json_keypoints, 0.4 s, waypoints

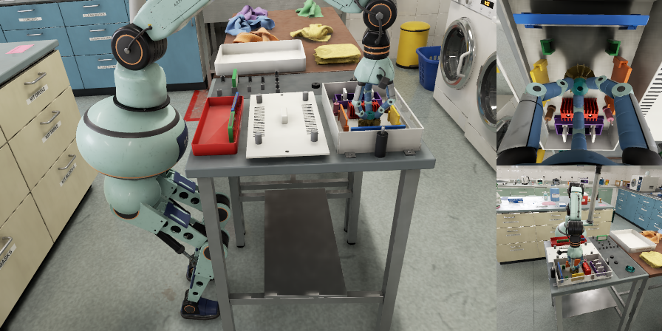R 572 -174 47, 0 0 -100, -85 53 0, 21, tips 0 -18 146, 17 10 146, -16 8 146. Base. Camera 276 -1119 513, -3 84 -54, 100 -1 -7
{"arm": {"points": [571.5, -174.5, 167.1, 589.3, -185.3, 47.2, 554.5, -163.5, 47.1], "thumb": [0.0, -17.9, 146.0], "index": [16.7, 10.2, 146.0], "middle": [-16.3, 7.8, 146.4]}, "base": [0.0, 0.0, 0.000]}

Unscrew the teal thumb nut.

{"arm": {"points": [571.2, -174.4, 167.3, 590.5, -194.1, 47.3, 552.8, -154.7, 47.2], "thumb": [0.0, -25.7, 146.3], "index": [23.0, 13.4, 146.2], "middle": [-22.9, 12.2, 146.5]}, "base": [-0.2, 0.1, 0.000]}
